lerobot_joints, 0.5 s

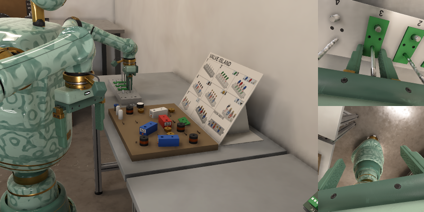R joints 139 86 -108 138 -117 128 -141, 311 -340 182, 0 0 -100, -50 -86 0, 110. L joints 72 108 -83 103 117 -83 -139, 288 599 21, 0 0 -100, -37 93 0, 31. Torso joints 289. Base. Camera 531 -1057 520, -5 94 -34, 100 6 3
{"right_j1.pos": 139.2, "right_j2.pos": 85.6, "right_j3.pos": -107.9, "right_j4.pos": 138.1, "right_j5.pos": -117.2, "right_j6.pos": 127.8, "right_j7.pos": -141.3, "right_grip.pos": 100, "left_j1.pos": 71.5, "left_j2.pos": 107.5, "left_j3.pos": -82.7, "left_j4.pos": 103.0, "left_j5.pos": 117.4, "left_j6.pos": -82.5, "left_j7.pos": -139.4, "left_grip.pos": 28, "t1.pos": 289.2, "forward.pos": 0.0, "left.pos": 0.0, "turn_left.pos": 0.0}

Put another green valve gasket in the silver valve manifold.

{"right_j1.pos": 139.2, "right_j2.pos": 85.5, "right_j3.pos": -107.9, "right_j4.pos": 138.1, "right_j5.pos": -117.1, "right_j6.pos": 127.8, "right_j7.pos": -141.2, "right_grip.pos": 100, "left_j1.pos": 71.5, "left_j2.pos": 107.4, "left_j3.pos": -82.8, "left_j4.pos": 102.9, "left_j5.pos": 117.3, "left_j6.pos": -82.3, "left_j7.pos": -139.5, "left_grip.pos": 39, "t1.pos": 289.1, "forward.pos": 0.0, "left.pos": 0.1, "turn_left.pos": 0.0}
